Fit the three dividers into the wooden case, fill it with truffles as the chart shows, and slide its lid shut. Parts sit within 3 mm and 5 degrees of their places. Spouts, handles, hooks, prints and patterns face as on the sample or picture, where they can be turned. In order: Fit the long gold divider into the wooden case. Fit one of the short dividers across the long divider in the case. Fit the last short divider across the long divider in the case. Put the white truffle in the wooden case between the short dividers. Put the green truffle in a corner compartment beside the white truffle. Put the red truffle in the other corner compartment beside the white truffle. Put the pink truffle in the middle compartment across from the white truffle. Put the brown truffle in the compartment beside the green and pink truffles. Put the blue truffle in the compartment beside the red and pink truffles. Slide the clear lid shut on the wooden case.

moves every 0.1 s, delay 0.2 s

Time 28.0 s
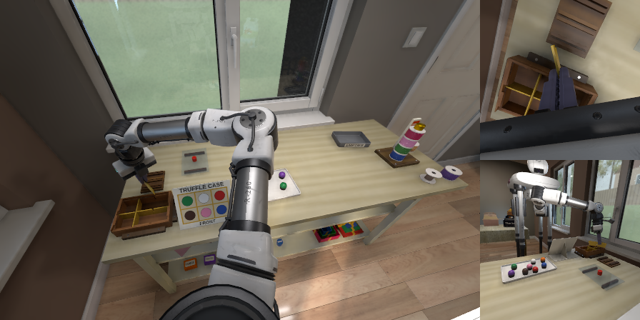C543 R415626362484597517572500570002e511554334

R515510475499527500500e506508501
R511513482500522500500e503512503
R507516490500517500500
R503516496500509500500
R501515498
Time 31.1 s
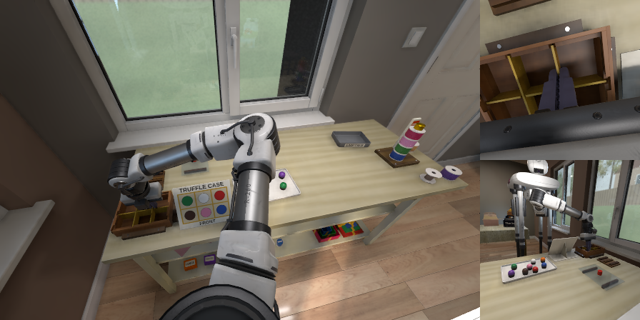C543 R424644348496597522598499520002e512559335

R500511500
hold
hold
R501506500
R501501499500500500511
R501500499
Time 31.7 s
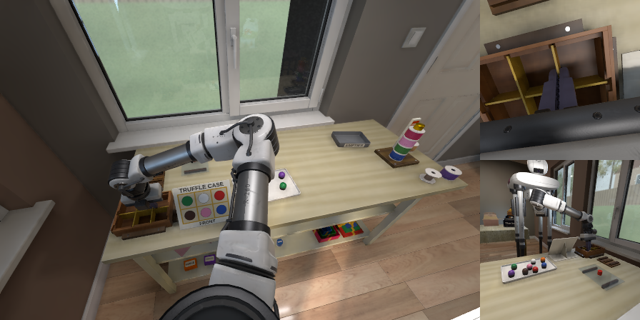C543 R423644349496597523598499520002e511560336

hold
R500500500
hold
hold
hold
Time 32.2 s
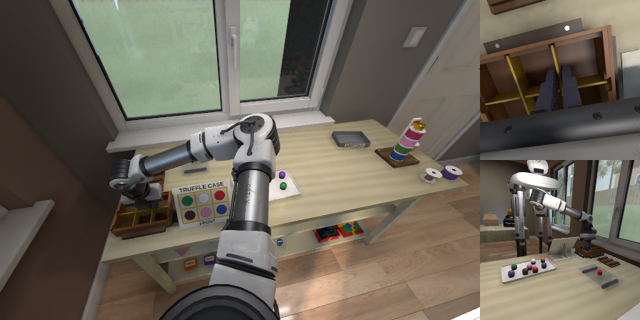C543 R424644348496597523598499520013e512559335

hold
R500493500
R500486500
R500480500
R501476502
R507468508500501500500
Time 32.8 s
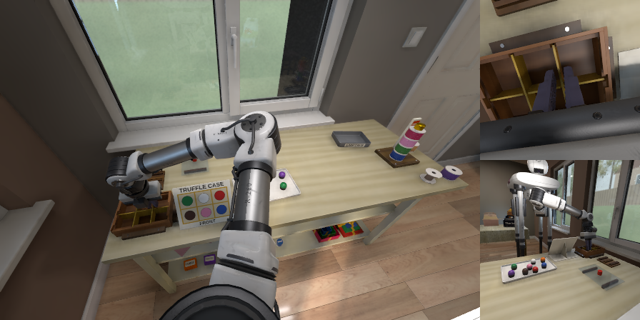C543 R424639348496597523598499521013e513557334

R516461515501502500500
R530461519502502500500e534485487
R543466520503502500500e546499486
R553473520503502501500e553502481
R558479518502502501500
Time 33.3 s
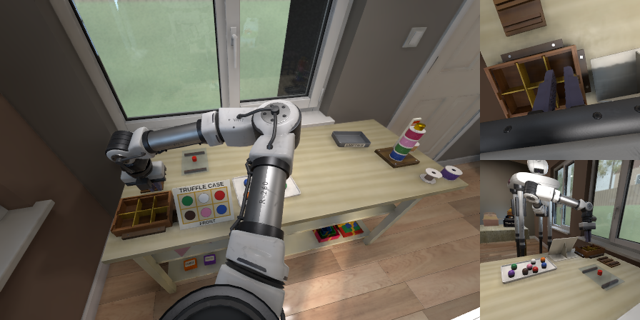C543 R436621355496597525598499518013e526550329

R561485516502502500500
R562490515502503500523
R563495514503503500500
R563498512
R563502510502502500500
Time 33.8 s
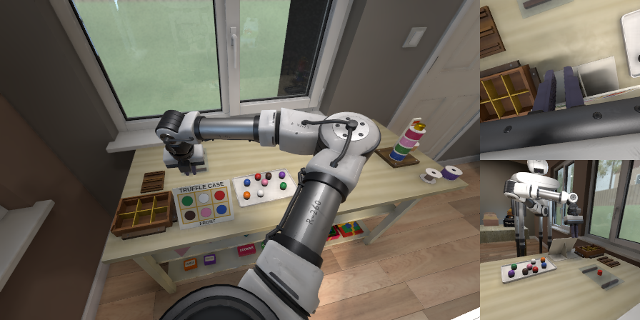C543 R464613363496596529599500514013e548549317

R563506510502503500500
R562511508503503500500
R561516506503502500500
R559523503503502500500
R555531501502502500500
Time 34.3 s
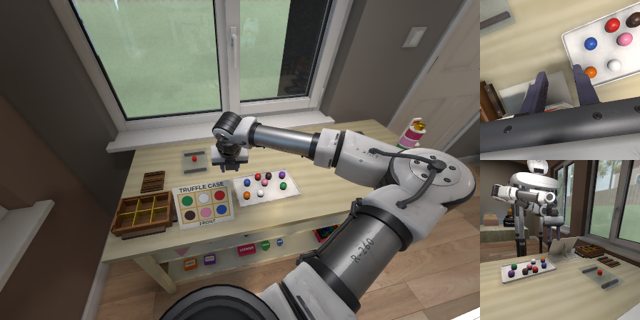C543 R500617368497594534600499510036e573554292

R544538497502502500500
R533542495502502500500
R519536494502502499500
R509525495
R502512497501501500500
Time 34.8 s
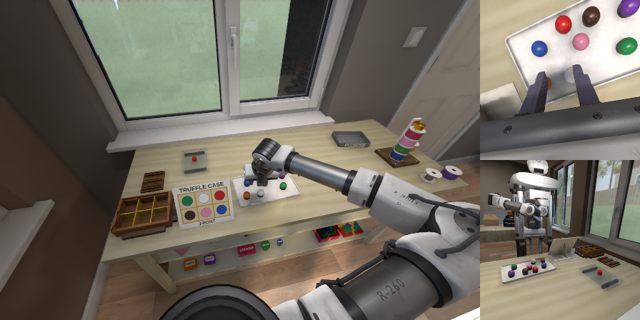C543 R521634367498593537600499506036e581564280

R500504499
hold
hold
R504507498
R507514497
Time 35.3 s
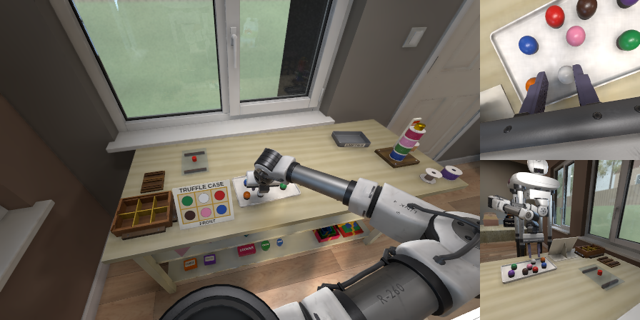C543 R522639365499592538600499505036e582567278

R506518498
R502516499
R500510500
R499504500
hold
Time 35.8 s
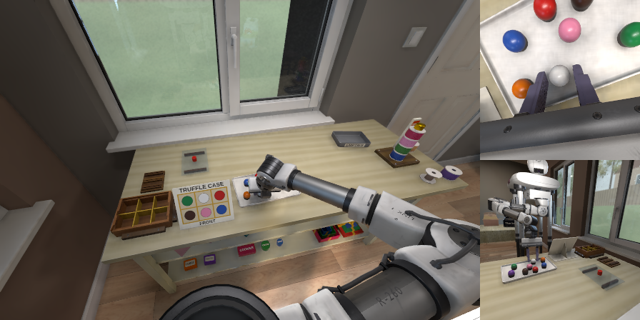C543 R524646365499592538600499505036e583571277

R500500500500500500497
hold
hold
hold
R500500500500500500497
hold
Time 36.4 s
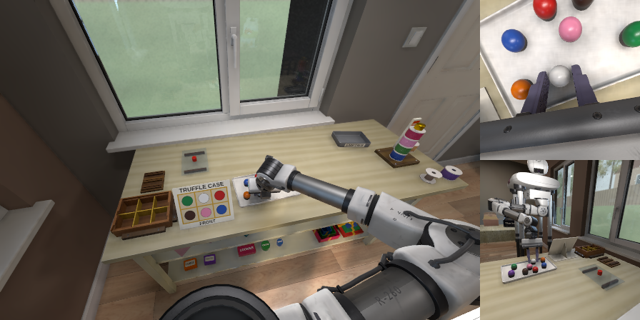C543 R524647365499592538600499505033e583572277

R500500500500500500497
hold
hold
R500500500500500500497
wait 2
R500491500
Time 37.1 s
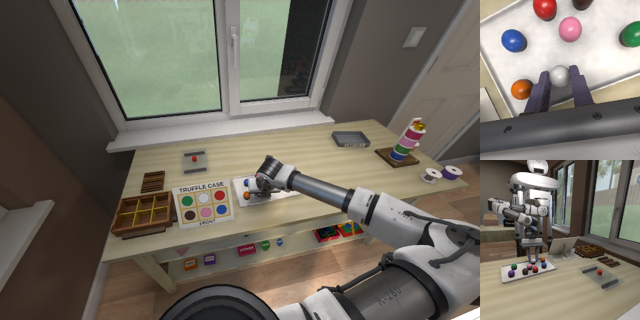C543 R524647365499592538600499505027e583572277

R499479500
R496465503499499500500
R490456507499498500500
R478452508498498500500
R465452506498498500500
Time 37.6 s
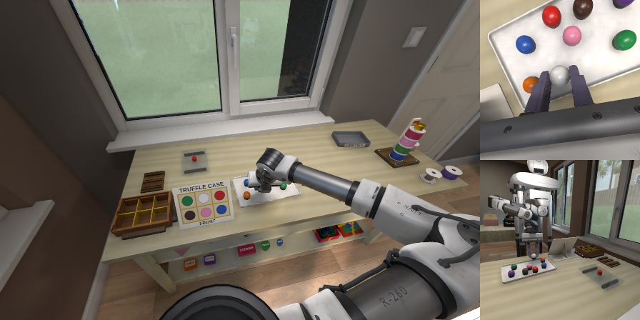C543 R523636366499593537600499506027e583567277

R454457504499498500500
R447465501499498500500
R442475498498498500500
R439481496498498500500
R438487495499498500500
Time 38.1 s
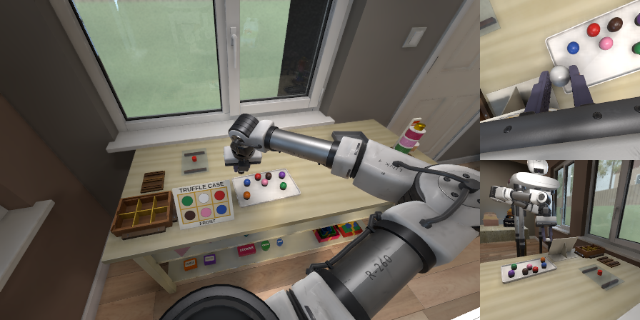C543 R498613367497594535599499510027e571552293

R437492494499498500500
R437497492498498500500
R436500491498498500500e457510543
R437504490499498500500e457517541
R437509489499498500500e451512537
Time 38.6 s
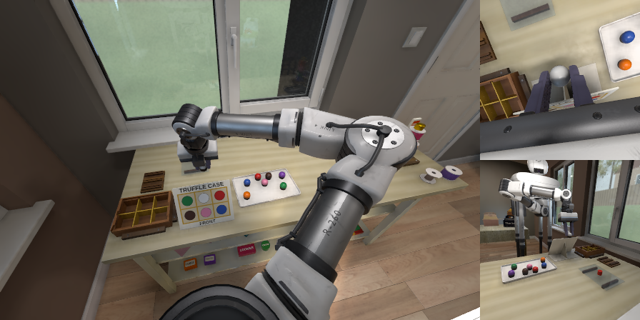C543 R465609364496595532599499514027e551548314

R439512488499498500500
R439516487499498500500
R442522485499497500500
R446528484498497500500
R455534483
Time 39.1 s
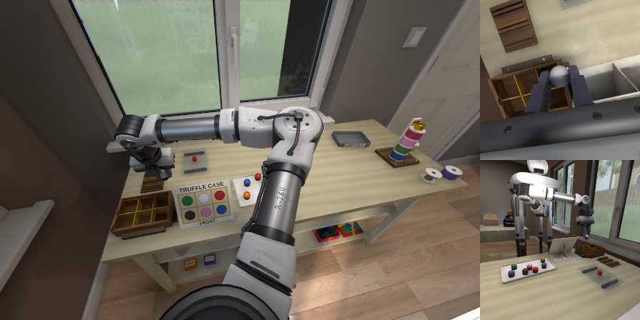C543 R432617357496595530598499517027e524553331

R464537483499498500500
R479532486
R491523491
R498512495
hold
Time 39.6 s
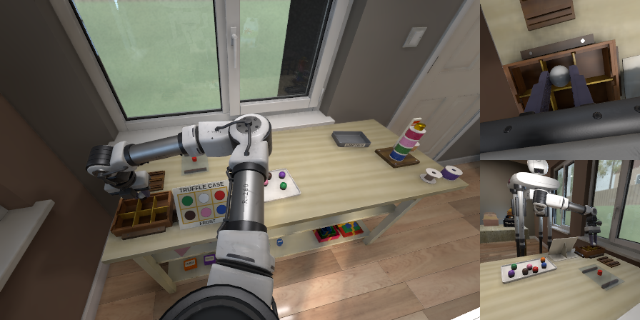C543 R417633350495596528598499520027e508561336

hold
hold
R500506500499500500500
R500513500
R500517500
R501517500
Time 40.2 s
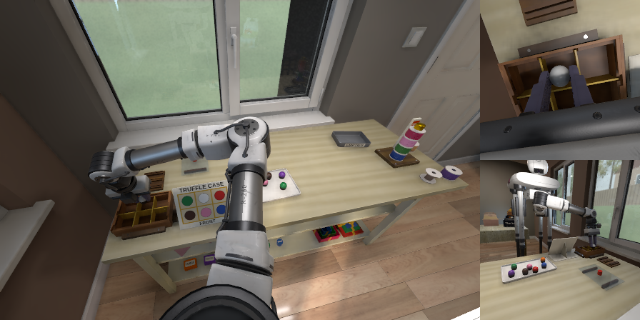C543 R416636350495596527598499520027e508563336

R500516500
R500515500
R500513501
R500509500
R500504500
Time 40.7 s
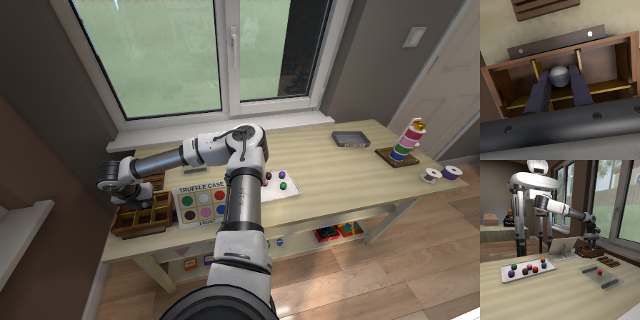C543 R416644350495596527598499520027e507567337

hold
hold
R501500500500500500503
hold
R500500500
hold
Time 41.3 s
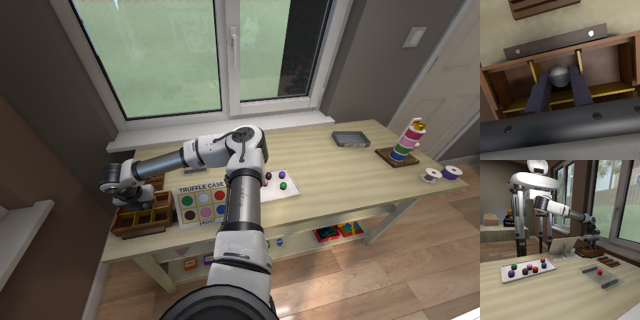C543 R416646350495596527598499520030e507568337

hold
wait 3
R500492500
R500483500
R500475500
R502470502
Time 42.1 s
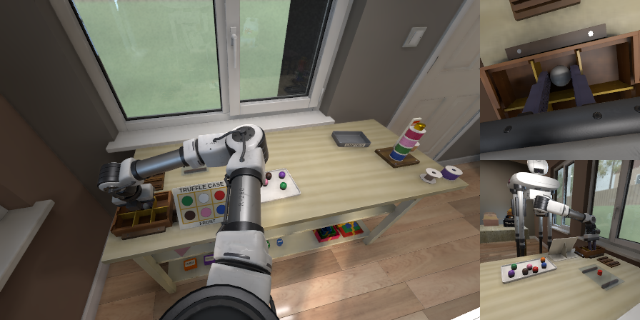C543 R416644350495596527598499520030e507567337

R511465509501501500500
R523462517501503500500
R540467521501504500500
R553474522501504500500
R562482521502504500500
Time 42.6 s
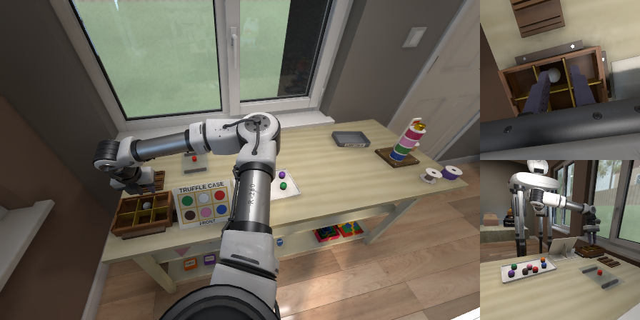C543 R426625355496596529599499517030e517557333

R565488518502504500500
R567493517502505500500
R567496516501505500500
R568499515501505500500
R567501514501504500506
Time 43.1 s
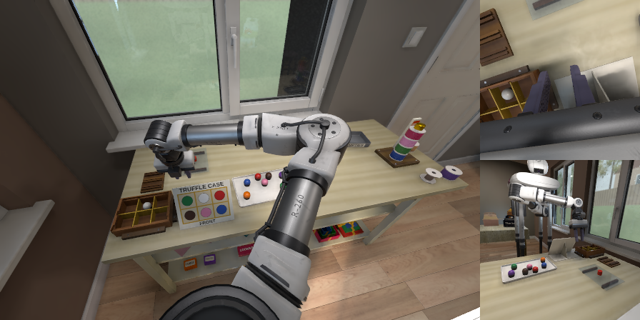C543 R460619365498595532600499509030e547553320

R568503514502504500500
R568504513502505500500
R568506511502505500500
R567508511501504499500
R567510510501504499500
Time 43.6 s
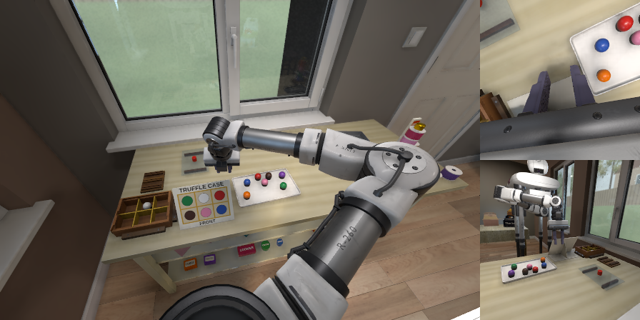C543 R492620371500594534600500502033e565555303

R567512509502505500500
R567515507502505500500
R566519506502505500500
R562523503502504499500e516520469
R555527498501504499500
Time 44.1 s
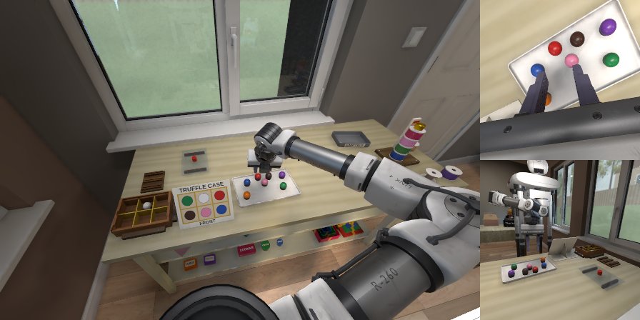C543 R527626375503593537600499494036e579560284

R537525495501503500500
R520521494501502500500
R507512496
R502504498
hold
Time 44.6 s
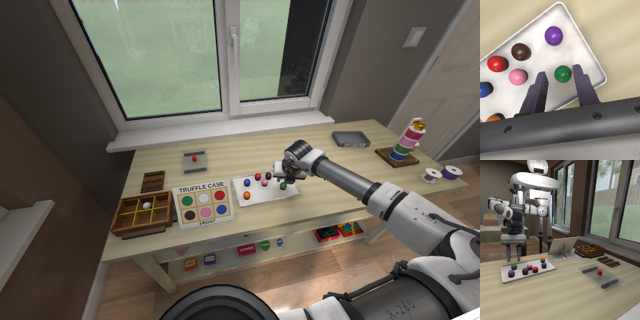C543 R548639374505592538599499488036e585570271

hold
R499507500
R499515500
R499519500
R500516500
R500509500
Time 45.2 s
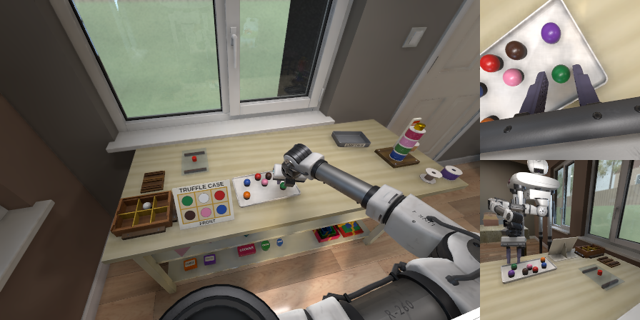C543 R548643374505592538599499488036e585573272

hold
hold
R500500500500500500497
R500500500500500500496
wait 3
R500500500500500500497
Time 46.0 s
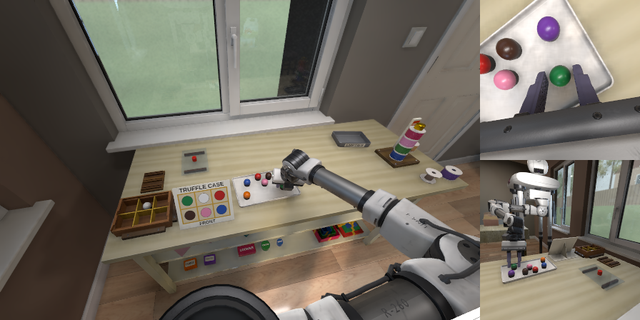C543 R548646374505592538599499488036e585574272

hold
R500500500500500500497
hold
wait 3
R500491500
R498480502500499500500
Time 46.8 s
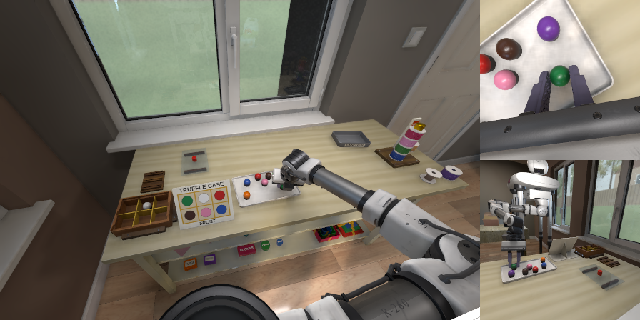C543 R548646374505592538599499488027e585574272

R488469510500493500500
R474465518499485500500
R456467517498480500500
R442472511498477500500
R433478505499476500500
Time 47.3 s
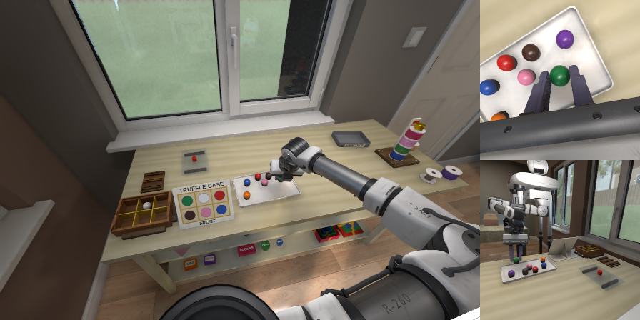C543 R541633378500593538600499502027e582567279

R431484501499477500500
R430488497499477500500
R430491495499477499500
R431493492499476499500
R431495491498476499500
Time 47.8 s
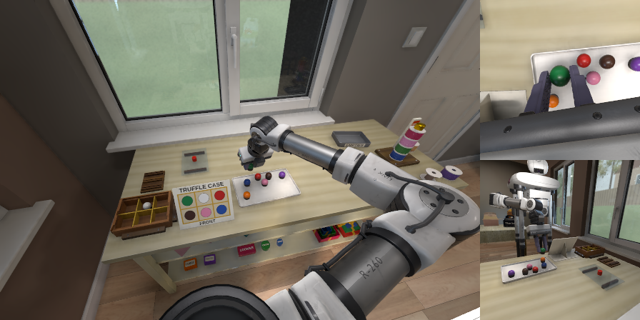C543 R505624380485594532590499543027e573563296

R431496489498477500500
R431498488499477500500
R431500486499477499500
R431501485499477499500
R432502484500477499500
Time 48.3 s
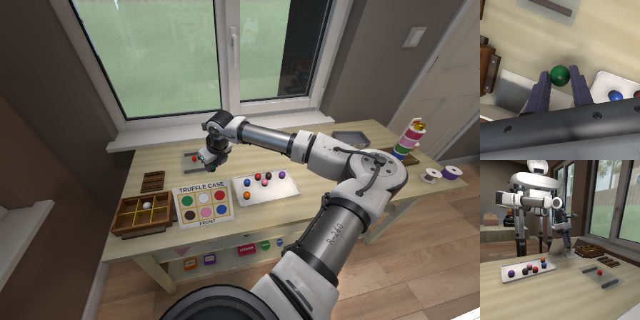C543 R469622375476595521564499577027e557564315

R433503482500476499500
R434505480499476499500
R435507479499477499500
R436509477500477499500
R438511474500477499500
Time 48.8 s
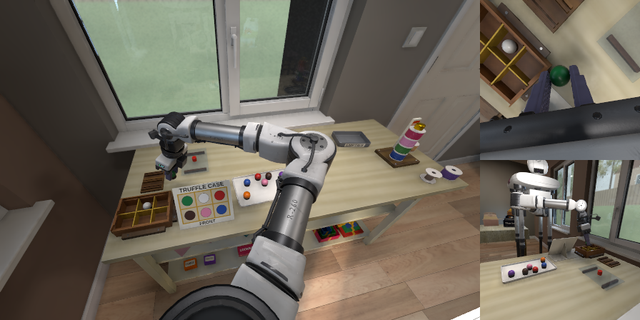C543 R433623365472596508526500597027e532566331

R444515470500478499500
R452518468500479499500
R470517471501484500500
R486514478500490500500
R497507488500495500500
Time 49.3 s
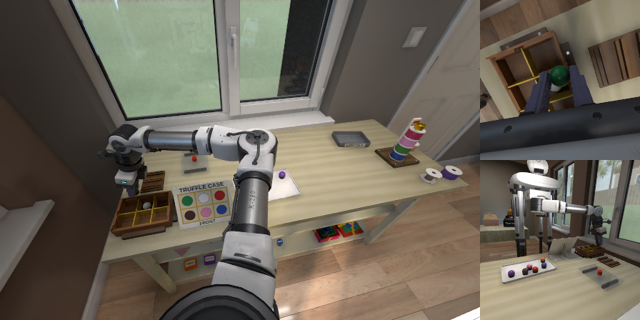C543 R404631351473596496486500599027e508571337

hold
hold
R500500501
R500501500
R500507500
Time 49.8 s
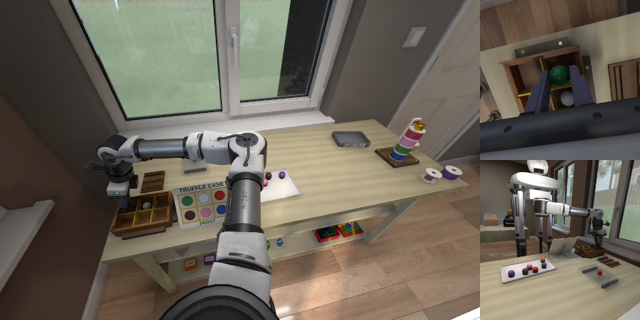C543 R402634346474596495479499598027e507572337

R500513500
R500517500
R500517500
R500516500
R500516500
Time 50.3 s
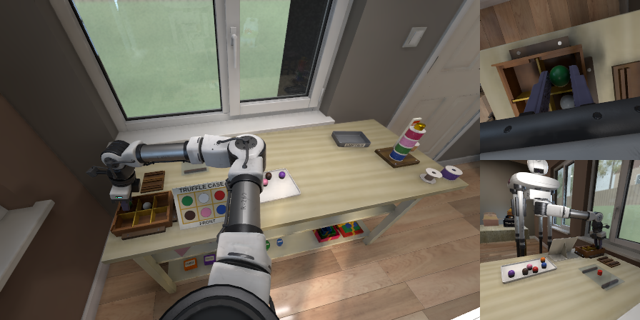C543 R402639346474596495479500598027e507575338

R500513500
R500508500
R500504500
hold
hold
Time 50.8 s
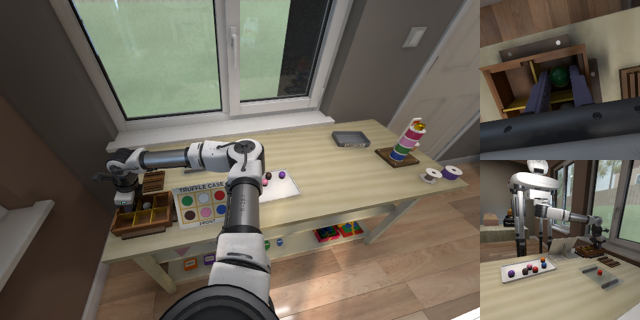C543 R402645346474596495480500598027e506578338

hold
R500500500500500500503
hold
hold
hold
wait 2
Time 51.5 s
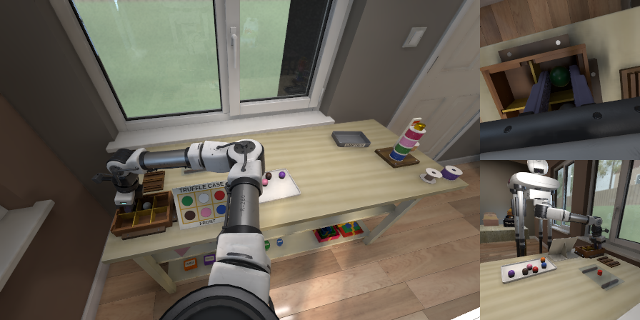C543 R402646346474596495480499598030e506578338

R500492500
R500483500
R500475500
R502472502500501500500
R512472513500507499500
R524474524500515499500e521485496
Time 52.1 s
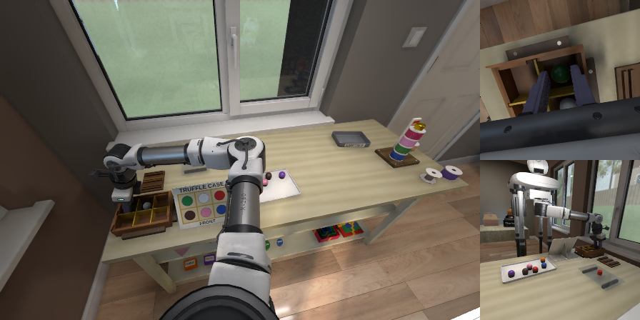C543 R402638346474596495480499598030e507574338

R539480529500520498500e531488494
R550485529500522497500
R557489528500523497500
R559492527500523497500
R559494525499523497500
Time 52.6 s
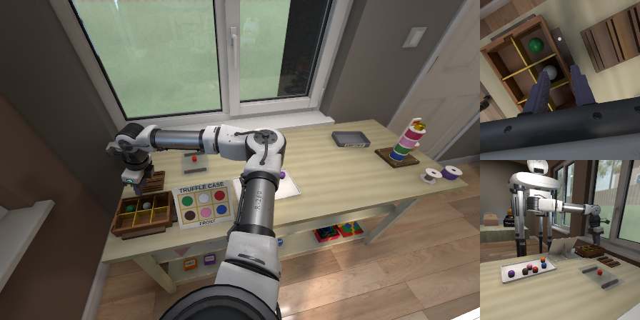C543 R420627359477597503510499599030e524567334

R559496524499523497500
R560498523499523498500
R561499522499523498505
R562500521498523497500
R561501520498523497500
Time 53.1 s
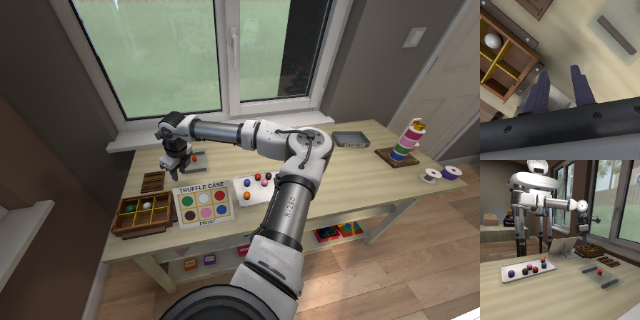C543 R449625370483598510546499589030e540563326

R561502519498523498500
R561503518498523498500
R562505518498523498500
R562507517498523498500
R562510515498523498500
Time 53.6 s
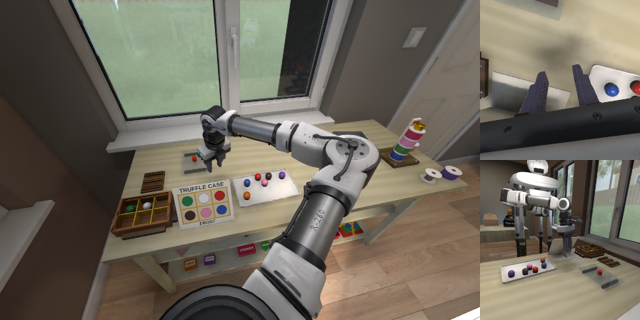C543 R484626381492599512581500558035e557560313

R560513512498523498500
R556519508498522499500
R549522504498520499500
R533522498498515499500
R518518495499510500500
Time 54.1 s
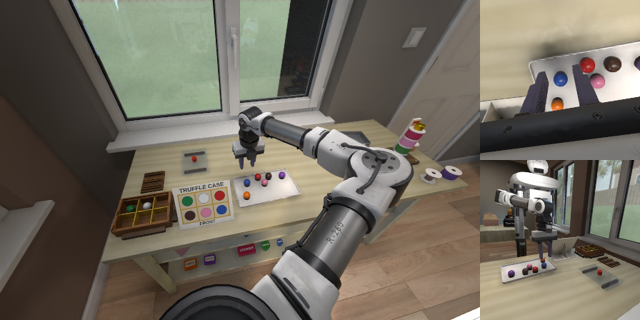C543 R513632387498599510597499525035e564562307

R506510497
R502504499
R500501500500500499500
hold
hold
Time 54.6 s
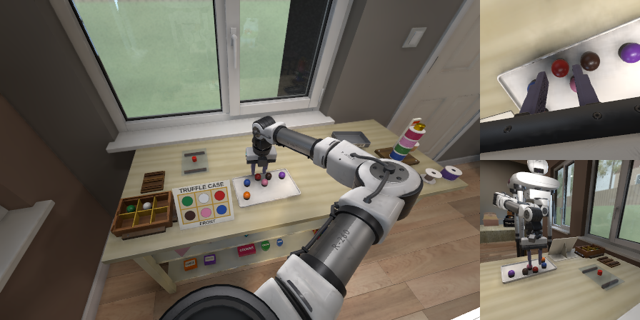C543 R523639386500600509600500509035e567565304

R500507500
R500514499
R499518499
R499516500
R500510500
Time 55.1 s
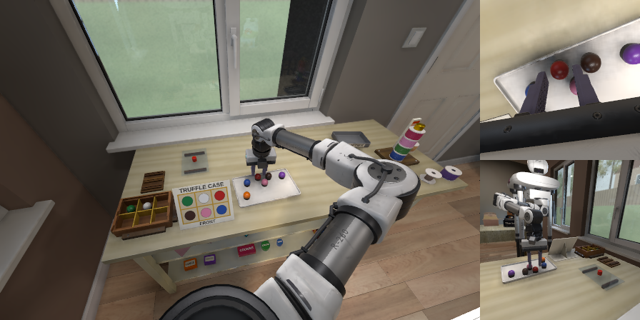C543 R523642386500600509600499508035e567566305

hold
hold
R500500500500500501497
R500500500500500501496
R500500500500500500500
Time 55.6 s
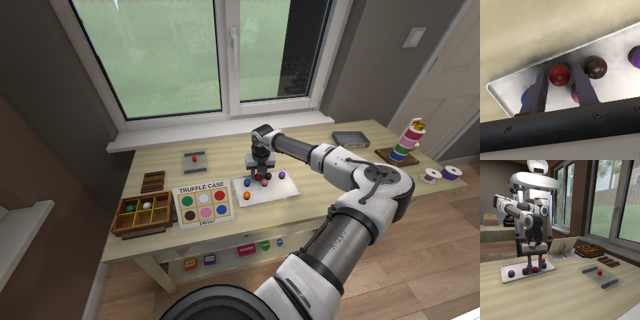C543 R523646386500600509600499509035e567568305

R500500500500500500497
hold
R500500500500500500497
hold
hold
